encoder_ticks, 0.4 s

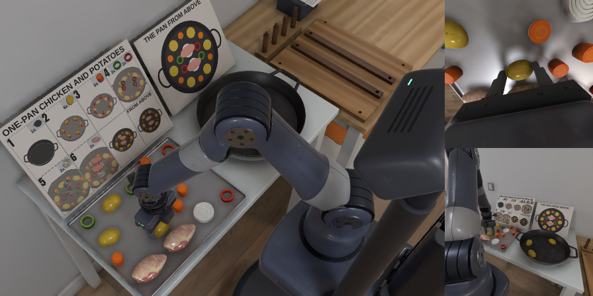R joints -36 46 93 0 41 25, 417 262 879, 0 0 -100, 18 -98 0, 58. Torso joints 548. Base. Camera -67 578 2072, 36 -43 -83, -75 -66 1
1637,2576,3101,2051,2513,2338,58,548,0,0,2048

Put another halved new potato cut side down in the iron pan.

1637,2518,3095,2050,2579,2339,56,548,0,0,2048
